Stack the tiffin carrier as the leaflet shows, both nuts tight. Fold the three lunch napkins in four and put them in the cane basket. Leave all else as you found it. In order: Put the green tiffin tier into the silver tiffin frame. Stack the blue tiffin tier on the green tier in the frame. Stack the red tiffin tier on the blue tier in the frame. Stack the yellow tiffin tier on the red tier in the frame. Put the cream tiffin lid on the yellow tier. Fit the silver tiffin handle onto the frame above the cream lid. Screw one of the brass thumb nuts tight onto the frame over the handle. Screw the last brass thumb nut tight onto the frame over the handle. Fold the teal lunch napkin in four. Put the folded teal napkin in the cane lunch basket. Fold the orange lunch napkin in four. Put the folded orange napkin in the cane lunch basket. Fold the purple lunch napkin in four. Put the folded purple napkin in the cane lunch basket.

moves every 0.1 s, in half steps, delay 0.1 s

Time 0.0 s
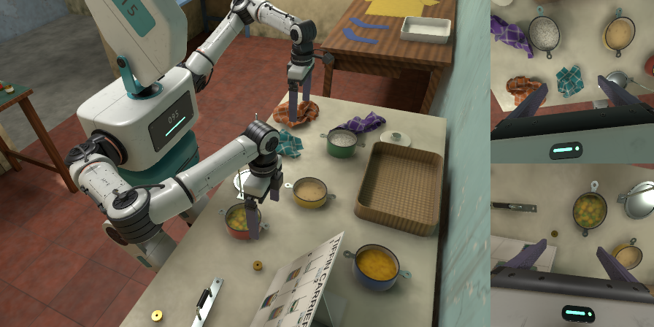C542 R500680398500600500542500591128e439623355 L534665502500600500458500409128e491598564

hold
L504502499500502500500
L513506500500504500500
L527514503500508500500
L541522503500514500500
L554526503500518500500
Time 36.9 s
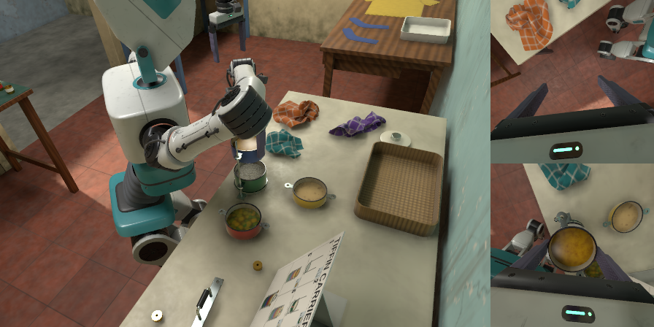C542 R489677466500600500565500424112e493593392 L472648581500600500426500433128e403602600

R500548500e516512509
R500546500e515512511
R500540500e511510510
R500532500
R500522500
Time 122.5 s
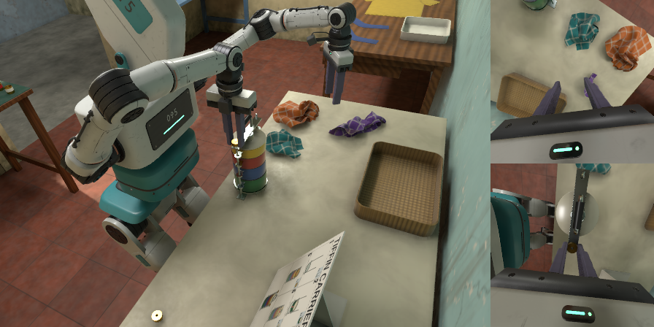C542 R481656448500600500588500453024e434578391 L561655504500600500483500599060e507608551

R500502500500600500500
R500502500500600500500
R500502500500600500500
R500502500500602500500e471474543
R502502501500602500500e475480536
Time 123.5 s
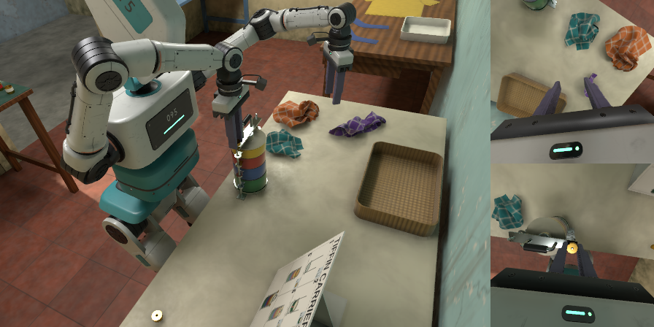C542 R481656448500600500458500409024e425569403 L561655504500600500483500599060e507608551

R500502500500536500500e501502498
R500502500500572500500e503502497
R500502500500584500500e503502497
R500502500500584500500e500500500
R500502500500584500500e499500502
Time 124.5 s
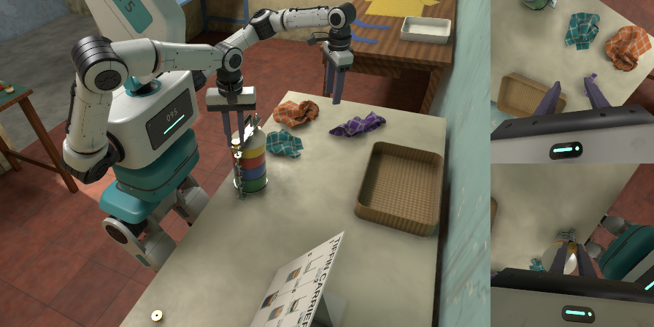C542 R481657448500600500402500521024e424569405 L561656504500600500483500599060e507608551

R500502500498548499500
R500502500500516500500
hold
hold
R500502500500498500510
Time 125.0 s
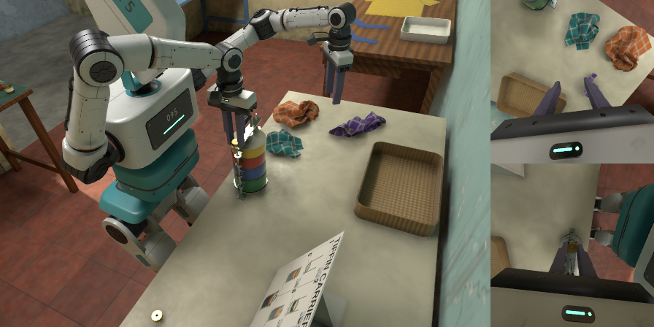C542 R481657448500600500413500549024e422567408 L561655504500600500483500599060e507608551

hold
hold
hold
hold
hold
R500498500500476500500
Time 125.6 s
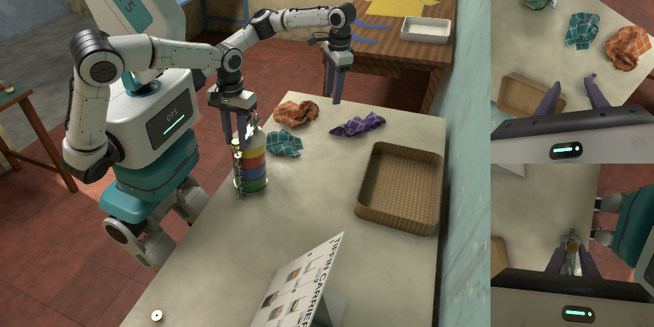C542 R481657448500600500413500549034e422568408 L561655504500600500483500599060e507608551

R500498500500432500500
R501500498500404500500
R501500498500396500500
R500500500500396500500
R499500502500396500500
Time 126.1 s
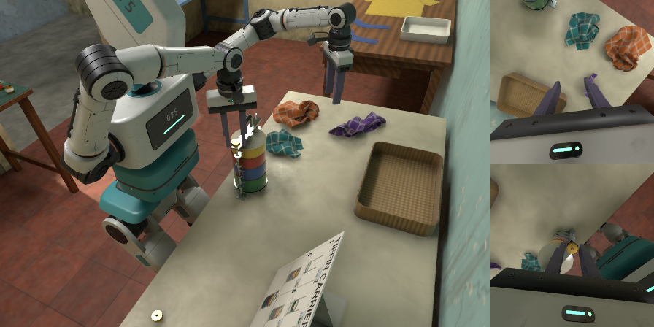C542 R481657448500600500406500467034e429573397 L561655504500600500483500599060e507608551

R500500500500396500500
R500500500500396500500
R500500500500396500500
R500500500500396500500
R500500500500396500500e523528482
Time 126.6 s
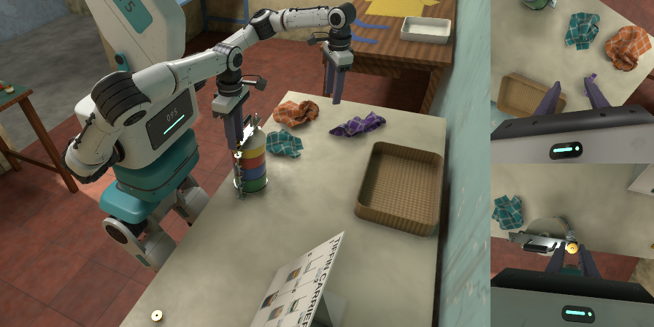C542 R481657448500600500487500401034e437582388 L561655504500600500483500599060e507608551

R500502500500396500500
R500500500500396500500
R500500500500396500500
R500500500500396500500
R500500500500394500500
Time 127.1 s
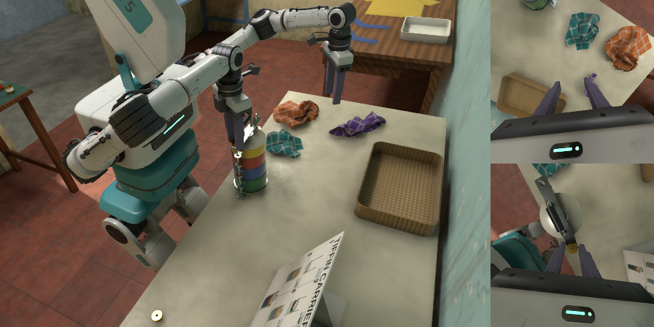C542 R481657448500600500570500428034e443591383 L561655504500600500483500599060e507608551

R500500500500394500500e517528493
R500502500500396500500
R500500500498396499500
R500500500497396501500
R499500502499396502500
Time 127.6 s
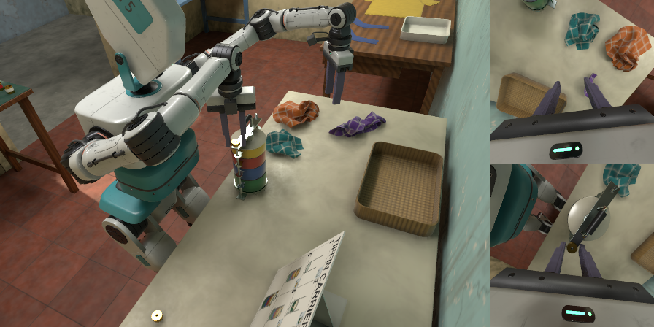C542 R481657448500600499598500521034e449600382 L561655504500600500483500599060e507608551

R500502500500396500500e514526496
R500502500500394500500
R500500500500394500500e506508502
R500500500500396500500e501500503
R498500499500396500500e501500503
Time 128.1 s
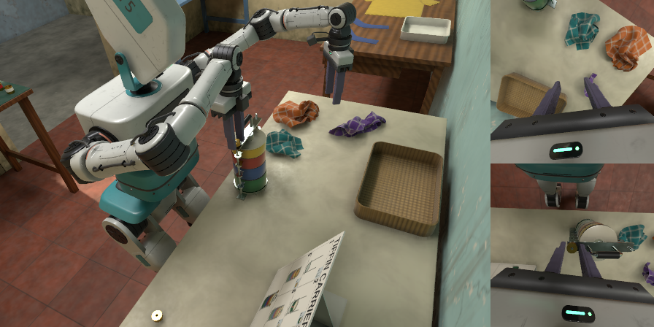C542 R481657448500600500535500594034e451605381 L561656504500600500483500599060e507608551

R500500500499418502500e497494501
R500500500500462500500
hold
hold
R500500500500500500478
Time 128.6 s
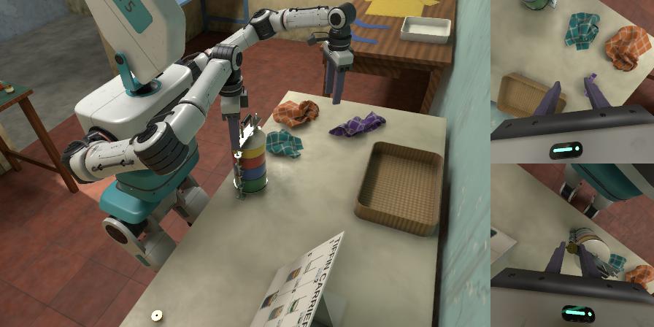C542 R481657448500600500498500600034e451604381 L561655504500600500483500599060e507608551

hold
hold
hold
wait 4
R500500500500546500500
R502500501500590500500
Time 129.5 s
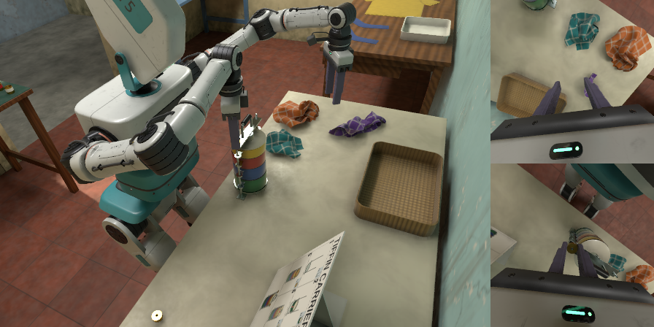C542 R481657448500600500503500600026e450603381 L561656504500600500483500599060e507608551

R502500501500604500500e484468505
R502500501500604500500
R502500501500604500500
R502500501500606500500e480466508
R502500501500606500500
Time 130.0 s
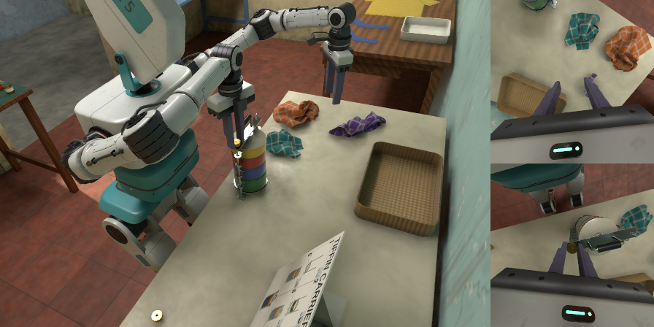C542 R481657448500600500585500552026e445594383 L561655504500600500483500599060e507608551

R502500501500604500500
R502500501500604500500
R502500501500606500500e476464515
R502500501500606500500
R502500501498604499500
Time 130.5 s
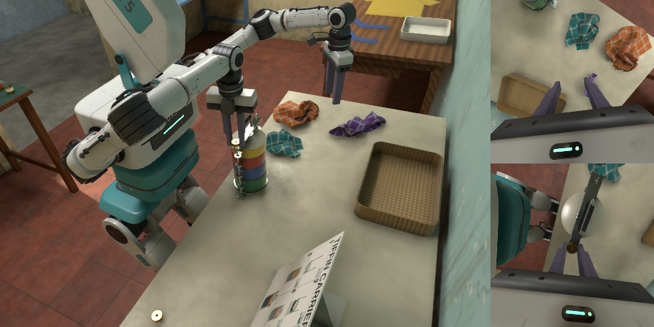C542 R481657448500600500589500455026e440585386 L561655504500600500483500599060e507608551

R502500501498604499500
R502500501501604498500e471466524
R502500501501604498500
R502500501498604499500
R502500501498604499500
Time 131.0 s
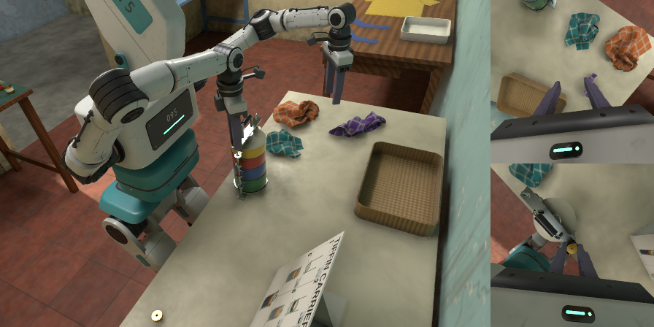C542 R481657448500600500510500401026e433577393 L561655504500600500483500599060e507608551

R500500500499606497500e469466536
R500500500499606497500
R500500500500604500500
R500500500500604500500e482484530
R500500500500604500500e490492518
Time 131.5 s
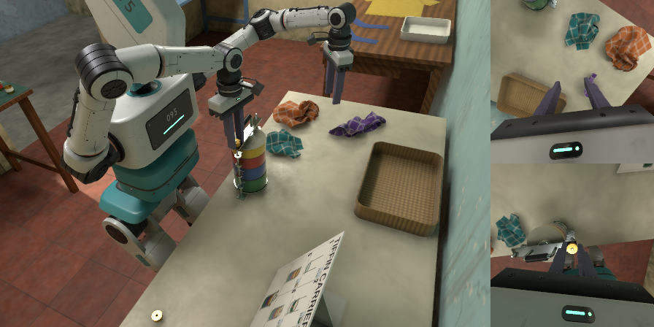C542 R481657448500600500421500438026e426570402 L561655504500600500483500599060e507608551

R500500500500604500500e496498507
R500500500500604500500e494494513
R500502500500604500500
R500502500500598500500
R500500500498560499500
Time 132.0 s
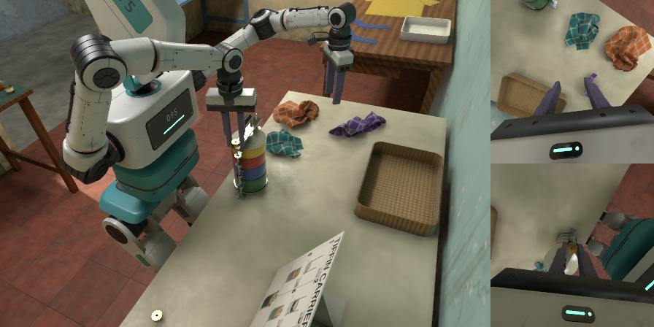C542 R481657448500600500405500532026e422567408 L561655504500600500483500599060e507608551

R500500500498520499500
hold
R502500501500500500500
hold
hold
R500500500500500500510
R500500500500500500508
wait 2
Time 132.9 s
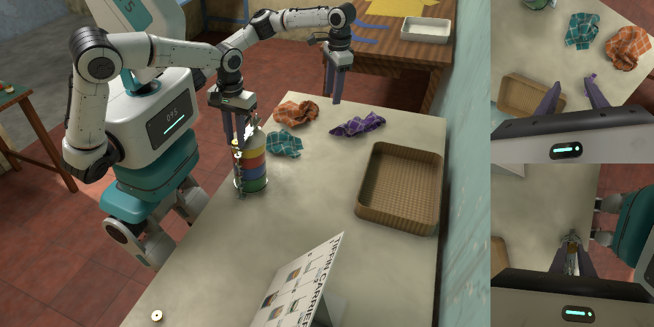C542 R481657448500600500413500549031e421567410 L561655504500600500483500599060e507608551

hold
hold
R500500500500492500500
R500500500500458500500
R502500501500420500500
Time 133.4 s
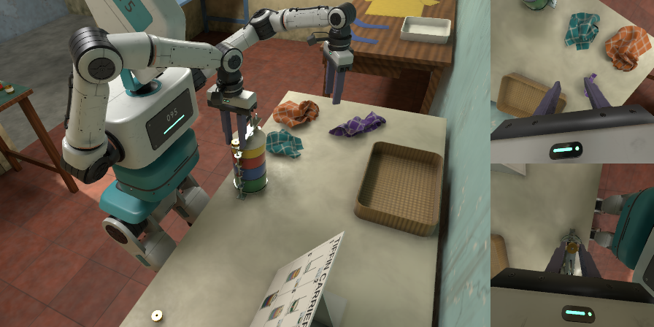C542 R481657448500600500407500536034e422567408 L561655504500600500483500599060e507608551

R502500501500402500500
R500500500500400500500
R500500500500402500500
R500500500500402500500
R500500500500400500500
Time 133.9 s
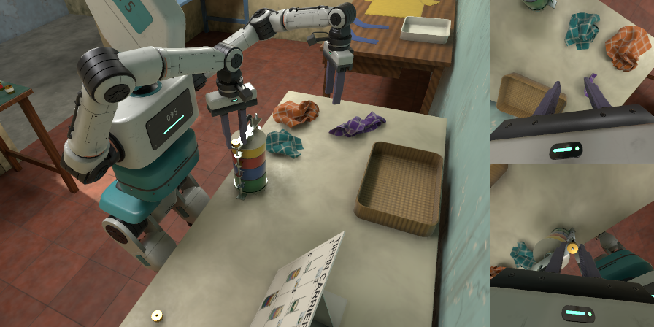C542 R481657448500600500416500445034e430574396 L561655504500600500483500599060e507608551

R500502500500400500500
R500502500500400500500
R500500500499400502500e522526478
R500500500499402502500
R500500500500402500500
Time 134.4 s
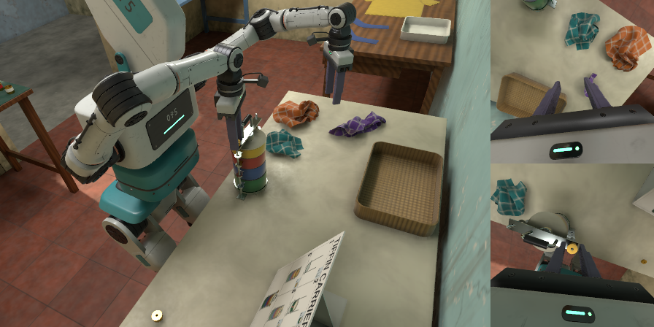C542 R481657448500600500497500400034e437582388 L561655504500600500483500599060e507608551

R500500500500400500500
R500500500500400500500
R500500500500400500500
R498500499500400500500e516528489
R500500500500402500500
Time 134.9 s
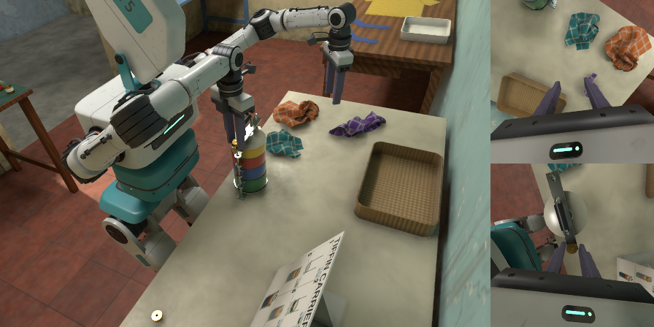C542 R481657448500600500580500441034e443591384 L561656504500600500483500599060e507608551

R500500500500402500500
R500500500500400500500
R500502500499400502500
R500502500497400501500e515524499
R500500500500400500500
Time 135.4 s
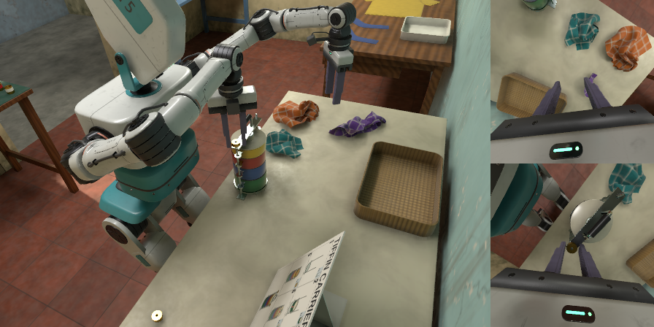C542 R481657448500600500595500531034e448599382 L561656504500600500483500599060e507608551

R499500502500400500500
R500500500500400500500
R500500500500400500500e513522500
R500500500500400500500e502500501
R500500500498400499500
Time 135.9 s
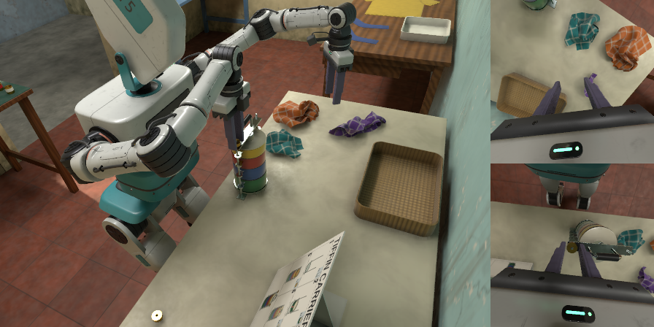C542 R481657448500600500528500596034e451605381 L561655504500600500483500599060e507608551

R500500500498402499500e499498502
R500502500499400502500e497496501
R500500500499408502500
R500500500500444500500
R500500500500480500500
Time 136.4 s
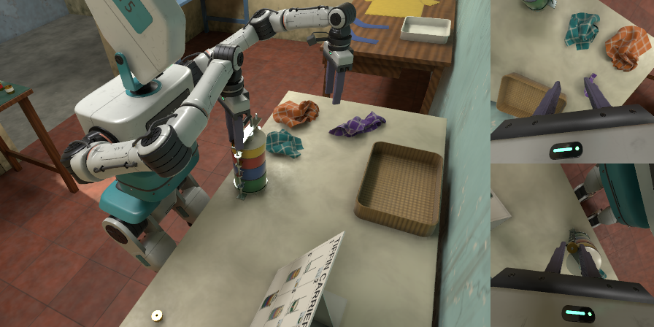C542 R481657448500600500450500587034e452607381 L561656504500600500483500599060e507608551

hold
R500500500500500500478
R500500500
hold
hold
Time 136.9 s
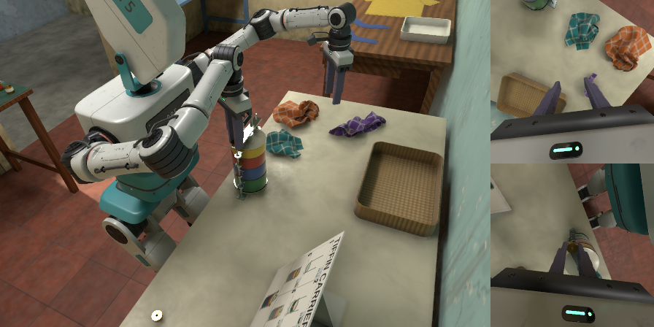C542 R481657448500600500448500586024e452607381 L561655504500600500483500599060e507608551

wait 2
R500500500500546500500
R500500500500592500500e485472499
R500500500500606500500
R500500500500606500500
R500500500500606500500
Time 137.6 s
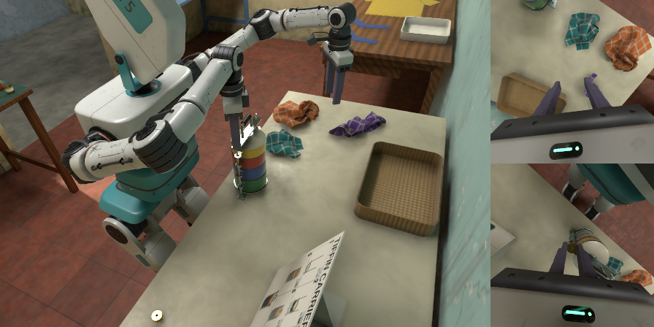C542 R481657448500600500511500599024e449601382 L561655504500600500483500599060e507608551

R500500500500606500500e481466506
R500500500498608499500
R499500502498608499500
R499500502500606500500
R499500502501606498500e479466512
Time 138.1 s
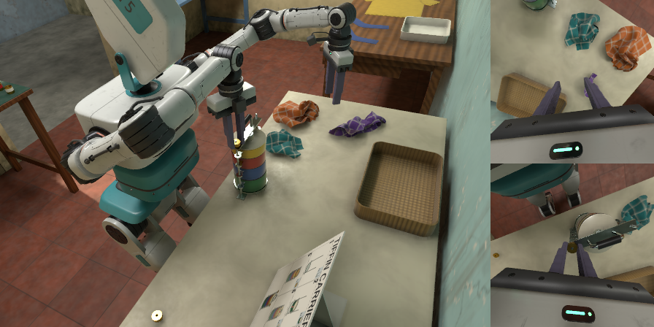C542 R481657448500600500591500542024e444592383 L561655504500600500483500599060e507608551

R501500503501606498500
R501500503501606498500
R501500503501608498500e475464519
R501500503501608498500
R502500501501606498500
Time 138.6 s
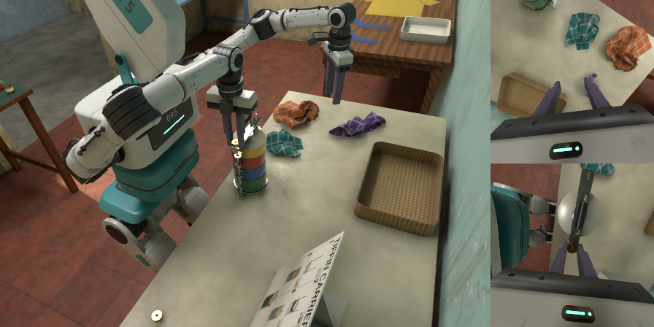C542 R481657448500600500583500444024e438583388 L561655504500600500483500599060e507608551

R502500501501598498500e475466525
R502500501498560499500
R502500501498520499500
hold
R502500501501500498500
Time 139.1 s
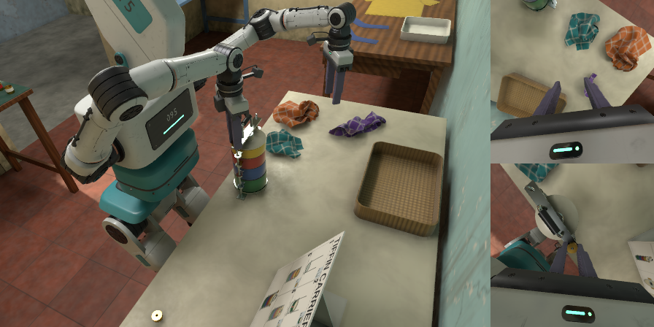C542 R481657448500600500539500408024e434578391 L561655504500600500483500599060e507608551

hold
hold
R502500501500538500500
R502500501500578500500
R502500501501590498500
R502500501499592497500e473472535
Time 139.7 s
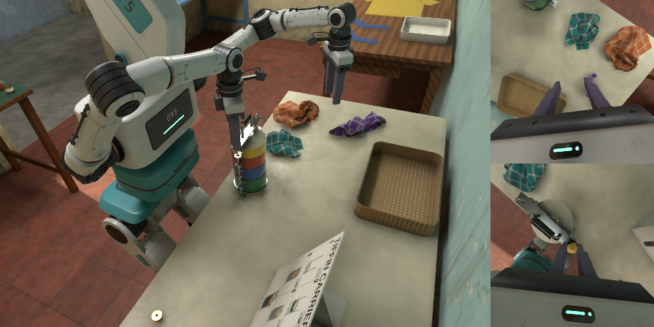C542 R481657448500600500493500400024e431575394 L561655504500600500483500599060e507608551

R502500501498592499500
R502500501500592500500
R503500499500592500500
R503500499498592499500e487490521
R503500499498592499500e496498507
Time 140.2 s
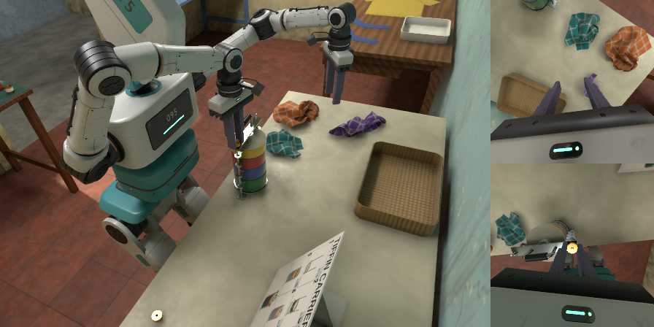C542 R481657448500600500418500442024e425570403 L561655504500600500483500599060e507608551

R503500499498592499500e499500502
R503500499498592499500e499498502
R503500499500592500500e495494509
R501500498500592500500
R501500498498584499500
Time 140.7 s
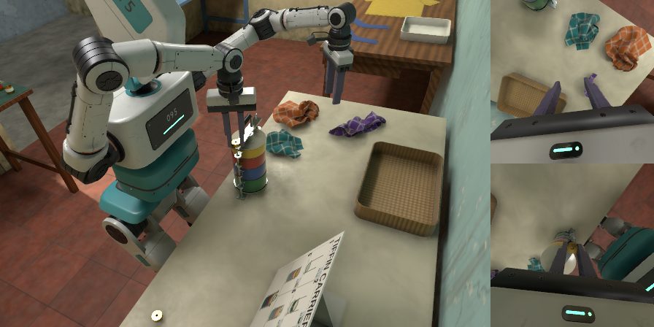C542 R481657449500600500402500518024e423568406 L561655504500600500483500599060e507608551

R501500498498552499500
hold
hold
R501500498500500500510
hold
hold
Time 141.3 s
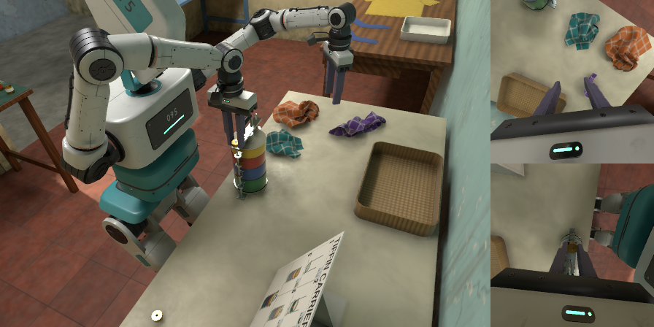C542 R481657448500600500413500549024e422567409 L561655504500600500483500599060e507608551

hold
R500500500500492500500
R499500502500458500500
R499500502500420500500
R500500500500402500500
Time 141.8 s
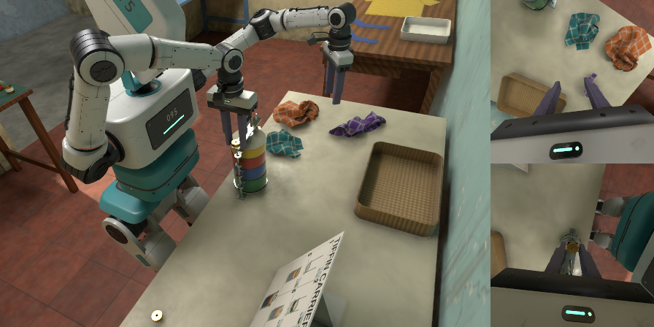C542 R481657448500600500404500528034e424569404 L561655504500600500483500599060e507608551

R500500500500400500500
R500500500500400500500
R500500500500400500500
R500500500500402500500
R500500500500402500500
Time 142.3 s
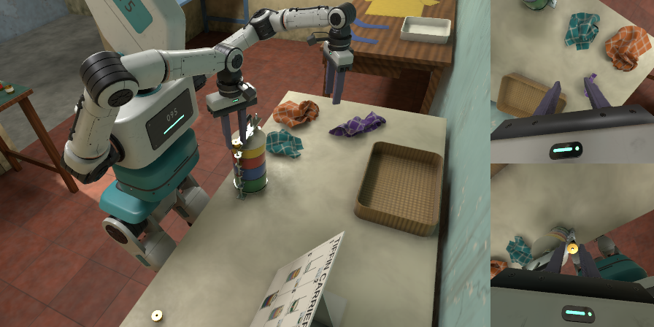C542 R481657448500600500429500430034e432576393 L561655504500600500483500599060e507608551

R500500500500400500500
R500500500500400500500e521526480
R500502500500402500500
R498500499500402500500
R500500500500400500500
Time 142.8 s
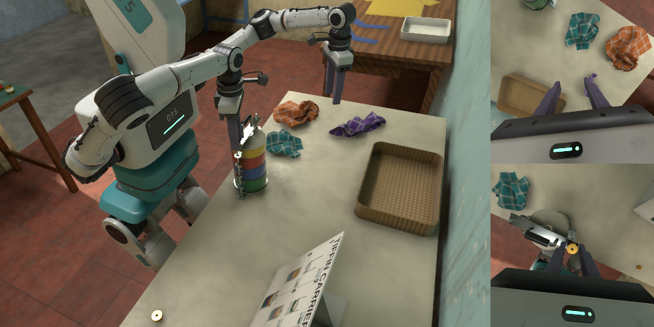C542 R481657448500600500506500400034e439584387 L561655504500600500483500599060e507608551

R500500500500400500500
R500500500500400500500
R500500500500400500500e518528491
R500502500499400502500
R499500502499400502500
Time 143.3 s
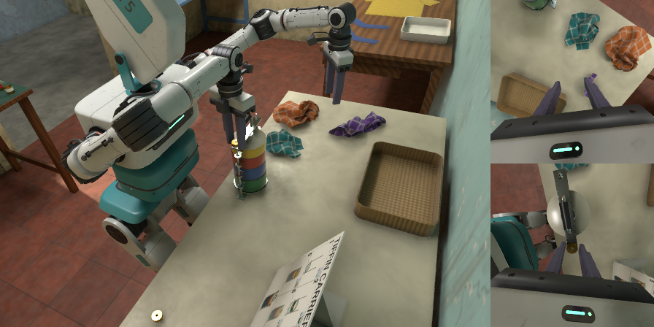C542 R481657448500600500586500448034e445593383 L561656504500600500483500599060e507608551

R499500502500402500500
R500500500500402500500
R500500500500400500500e514524496
R500502500500400500500
R500502500498400499500
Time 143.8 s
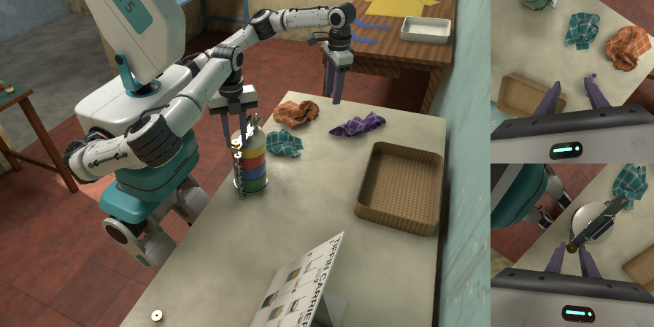C542 R481657448500600500587500549034e449601381 L561655504500600500483500599060e507608551

R500500500498400499500
R500500500500400500500e509518499
R500500500499400502500e500500500
R500500500499400502500
R499500502500400500500e498496499
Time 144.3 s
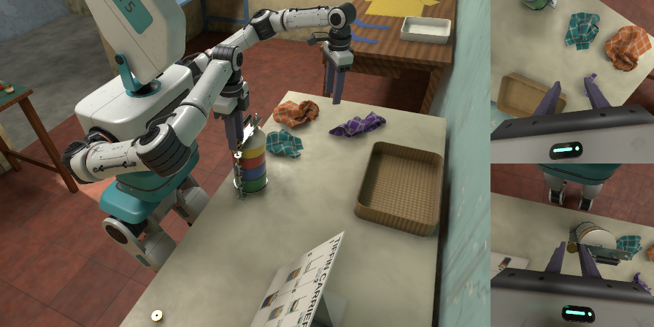C542 R481657448500600500519500598034e452606382 L561655504500600500483500599060e507608551

R500500500500400500500
R499498497500408500500e504510499
R500502500500444500500
R500500500500480500500
hold
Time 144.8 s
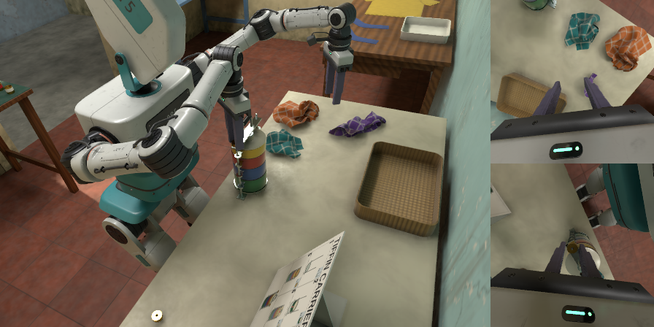C542 R481657448500600500449500586034e452607381 L561656504500600500483500599060e507608551

R500500500500502500478
hold
hold
hold
hold
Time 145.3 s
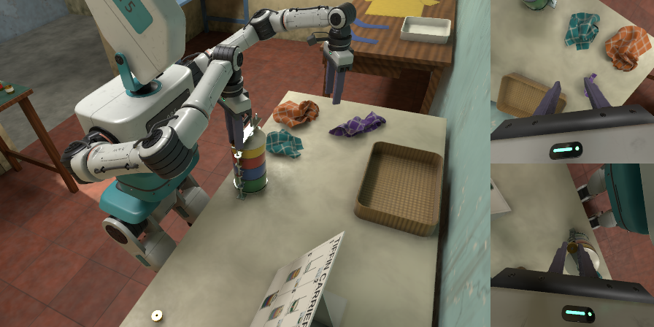C542 R481657448500600500449500586026e452607381 L561655504500600500483500599060e507608551

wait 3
R500500500500544500500
R500500500500590500500
R500500500500606500500
R500500500500600500500e484468503
R500500500500562500500
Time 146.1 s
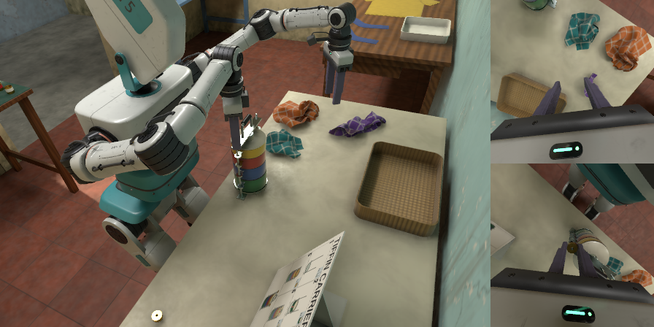C542 R481657448500600500510500599026e449601381 L561655504500600500483500599060e507608551

hold
hold
hold
R500500500500546500500
R500500500500592500500
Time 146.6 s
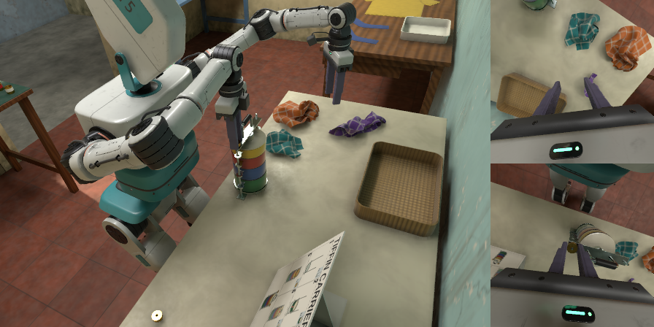C542 R481657448500600500532500595026e448600382 L561656504500600500483500599060e507608551

R499500502500604500500
R499500502500598500500e482466509
R499500502500562500500
hold
R499500502500502500500
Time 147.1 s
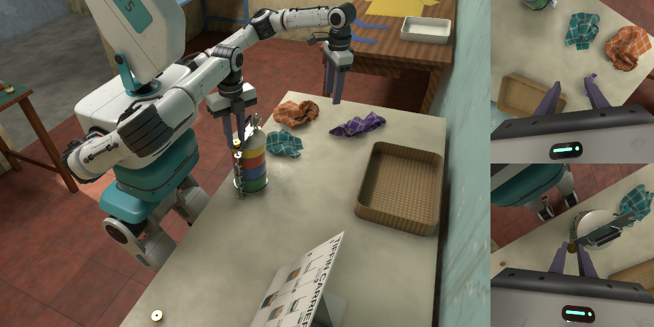C542 R481657448500600500589500545026e445593383 L561655504500600500483500599060e507608551

hold
R501500503500506500500
R501500503500544500500
R499500502500586500500
R499500502500604500500e477466513
